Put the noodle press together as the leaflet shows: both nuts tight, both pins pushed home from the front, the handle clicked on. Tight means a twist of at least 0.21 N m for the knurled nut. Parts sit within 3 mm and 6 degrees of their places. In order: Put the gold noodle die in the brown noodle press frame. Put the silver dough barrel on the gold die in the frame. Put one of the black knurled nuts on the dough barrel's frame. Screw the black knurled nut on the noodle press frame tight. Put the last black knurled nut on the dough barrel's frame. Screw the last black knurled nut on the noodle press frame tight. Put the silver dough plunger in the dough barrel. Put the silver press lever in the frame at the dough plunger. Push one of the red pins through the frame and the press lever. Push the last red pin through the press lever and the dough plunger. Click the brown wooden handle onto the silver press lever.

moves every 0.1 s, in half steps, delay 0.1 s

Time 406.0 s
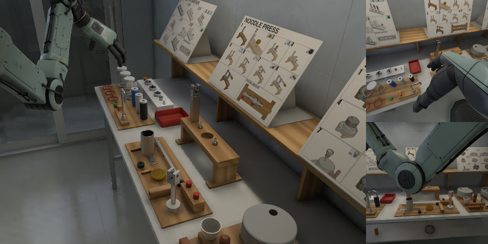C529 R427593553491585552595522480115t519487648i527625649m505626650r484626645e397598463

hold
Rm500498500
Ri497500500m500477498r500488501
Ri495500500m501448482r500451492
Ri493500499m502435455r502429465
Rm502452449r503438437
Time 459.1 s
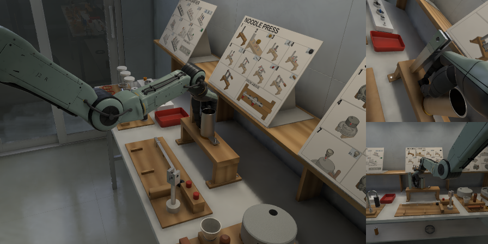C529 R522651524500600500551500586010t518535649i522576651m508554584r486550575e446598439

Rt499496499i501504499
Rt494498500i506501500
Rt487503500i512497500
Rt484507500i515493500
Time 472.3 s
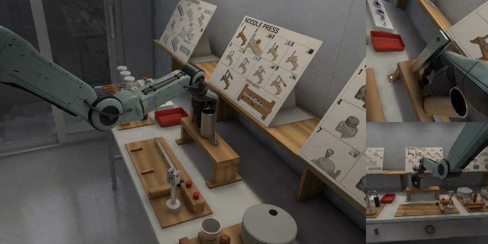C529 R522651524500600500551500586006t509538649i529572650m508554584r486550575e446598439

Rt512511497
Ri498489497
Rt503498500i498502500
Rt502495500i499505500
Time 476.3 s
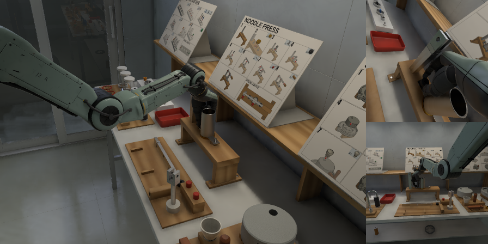C529 R522651524500600500551500586008t512537649i526574651m508554584r486550575e446598439

Rt505500500i497500500
Rt503497500i499502500
Rt501495500i499504500
Rt498497500i502503500
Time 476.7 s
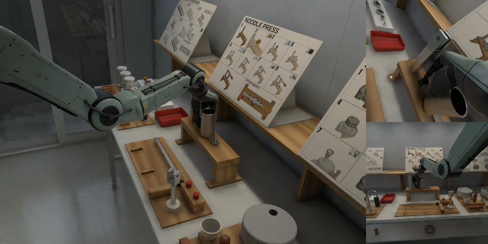C529 R522651524500600500551500586012t518534649i521577651m508554584r486550575e446598439

Rt491500500i508500500
Rt486505500i514495500
Rt485509500i515492500
Rt491509499i509491499
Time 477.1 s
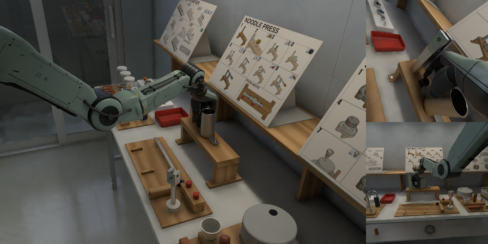C529 R522651524500600499551501586014t511533649i529578651m508554584r486550575e446598439

Rt499510499i501491498
Rt507511499i495490497
Rt510511499i494489497
Rt510506500i495492498
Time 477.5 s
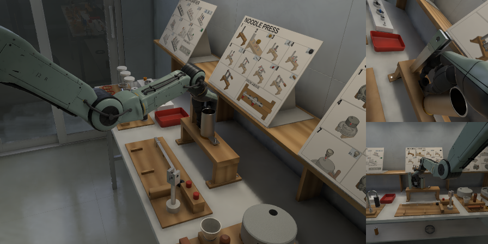C529 R522651524500600500552501586000t503543648i536568650m508554584r486550575e446598439

Ri495493498
Rt511505499i494494497
Rt512506499i494493497
Rt513507498i494493497
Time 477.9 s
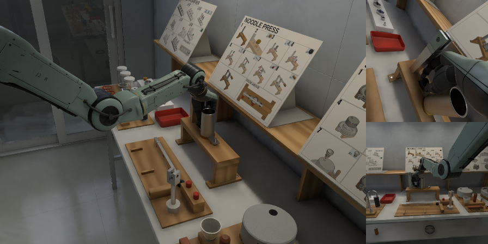C529 R522651524500600500551500586001t505541649i533570650m508554584r486550575e446598439

Rt513508498i493492497
Rt513509497i493492496
Rt512510497
Rt510511497i497489497
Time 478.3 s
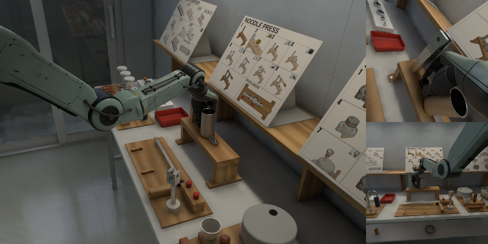C529 R522651524500600500551500586008t513537649i525574651m508554584r486550575e446598439

Rt504498500i498501500
Rt502496500i499504500
Rt500496499i501504499
Rt494498500i506502500
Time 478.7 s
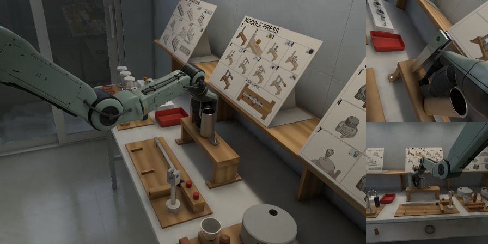C529 R522651524500600500551500586012t518534649i521577650m508554584r486550575e446598439

Rt488502500i512498500
Rt484507500i515493500
Rt488509500i512491500
Rt496510499i504491499
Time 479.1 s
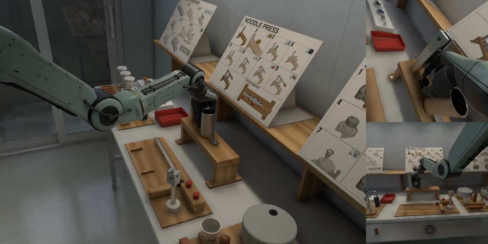C529 R522651524500600499551501586012t507534649i532577650m508554584r486550575e446598439

Rt505511499i498490498
Rt510512499i494489497
Rt510506500i494491498
Rt510506500i495492498
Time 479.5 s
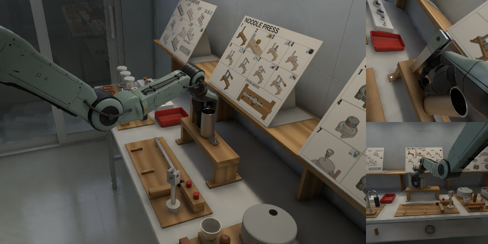C529 R522651524500600500552501586000t504543648i536568650m508554584r486550575e446598439

Rt511506499i495493497
Rt512506499i494493497
Rt513506498i493493496
Rt514507498i493493496
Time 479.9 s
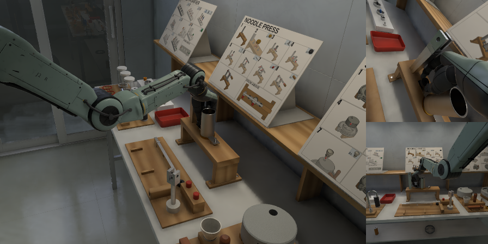C529 R522651524500600500551500586002t506541649i533570651m508554584r486550575e446598439

Rt514508497i493492496
Rt513510497i494490496
Rt512511497i496489497
Rt506500500i497500500
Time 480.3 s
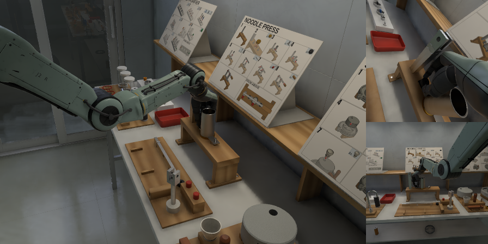C529 R522651524500600500551500586010t514535649i524575650m508554584r486550575e446598439

Rt503497500i499503500
Rt501496500i500503500
Rt497498500i504502500
R500500500t490501500i510499500
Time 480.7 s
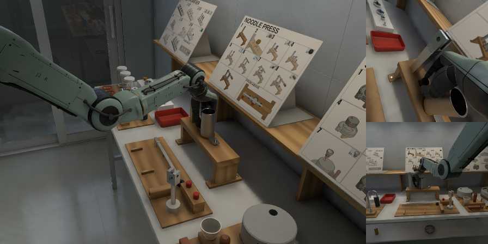C529 R522651524500600500551500586015t518532649i521579650m508554584r486550575e446598439

Rt485506500i515494500
Rt485509499i514492499
Rt492509499i507491499
Rt502510499i500491498
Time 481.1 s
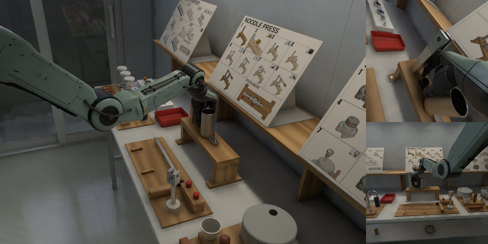C529 R522651524500600499552501586009t504536649i535574651m508554584r486550575e446598439

Rt509511500i495489498
Rt510511499i494488497
Rt510506500i494491498
Rt511506500i494492497
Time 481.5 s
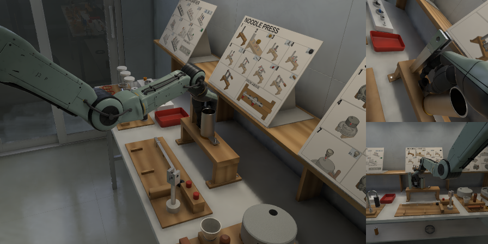C529 R522651524500600500552500586000t503543649i536569650m508554584r486550575e446598439

Rt512506499i494492496
Rt513506498i494492496
Rt513507498i493492496
Rt514508497i493491496
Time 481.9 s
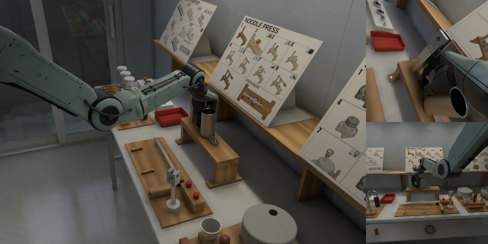C529 R522651524500600500551500586004t507540649i532572651m508554584r486550575e446598439

Rt513509497i493490496
Rt511511497i495489497
Rt509511497i497489497
Rt503498500i499502500
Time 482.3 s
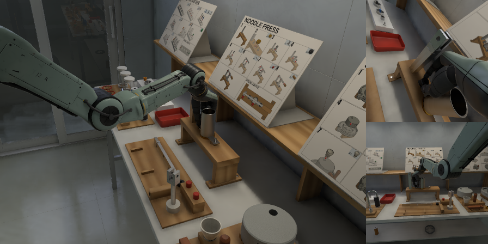C529 R522651524500600500551500586009t516536649i522575650m508554584r486550575e446598439

Rt501495500i500504500
Rt499496500i502504500
Rt493499500i507501500
Rt487504500i513497500
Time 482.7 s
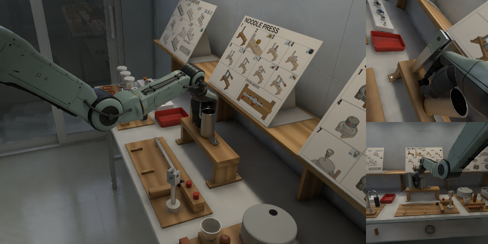C529 R522651524500600500551501586015t518532649i521579651m508554584r486550575e446598439

Rt484508500i515492500
Rt489509499i510491499
Rt498510500i503491499
Rt506511499i496490497
